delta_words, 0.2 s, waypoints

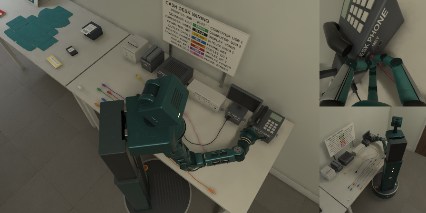R 512 1238 591, 45 67 59, -42 74 -53, 1, tips 0 2 143, 11 6 151, -11 6 151. Base. Camera 1292, -2 85 53, 100 3 0

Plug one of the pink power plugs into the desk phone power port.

R right 3 down 3 away 4 tipaway 0 open 33t500512491i468481472m532481472 B500500500
